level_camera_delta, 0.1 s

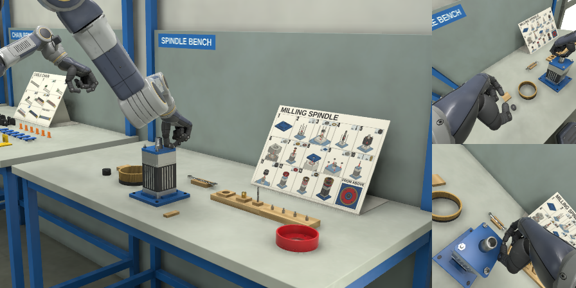R -129 372 1561, -1 100 -1, 53 1 85, 0, tips 18 36 105, 19 57 108, 6 45 63, -10 41 57, -21 41 51. L -459 230 1775, 18 94 -29, -86 1 -51, 8, tips 18 -30 106, 18 -64 108, 6 -43 74, -10 -40 66, -21 -39 59. Base. Camera 1382, 0 22 98, 100 -1 0

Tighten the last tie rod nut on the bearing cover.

R498500500500530499500t500502499i500497499m500500500r500500500l501499500 L500500500500500500501t500500500i499500500m500500500r500500499l500500500 B500500500
